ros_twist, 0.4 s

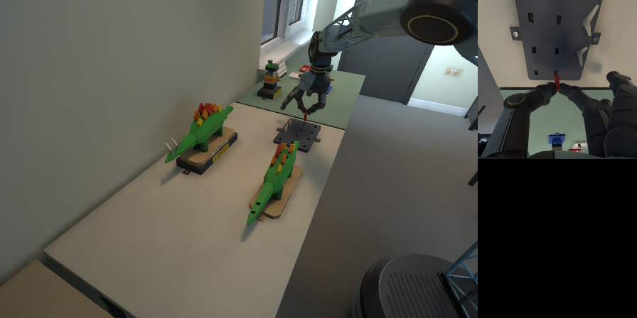R 624 -498 86, 1 -19 -98, 94 -34 8, 0, tips 0 -11 174, 30 98 174, 0 10 177, -30 102 174. Base. Camera 808 509 569, 8 -79 -61, -99 -12 2

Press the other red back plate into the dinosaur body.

twist: {linear: {x: 0.053, y: 0.148, z: 0.096}, angular: {x: 0.00, y: -0.01, z: 0.00}}
gripper: {position: 0.000}
thumb: {thumb_x: 0.000, thumb_y: 0.000, thumb_z: 0.000}
index: {index_x: 0.000, index_y: -0.005, index_z: 0.003}
middle: {middle_x: 0.000, middle_y: -0.004, middle_z: 0.001}
ring: {ring_x: 0.000, ring_y: -0.010, ring_z: 0.003}
cmd_vel: {linear: {x: 0.000, y: 0.000}, angular: {z: 0.000}}
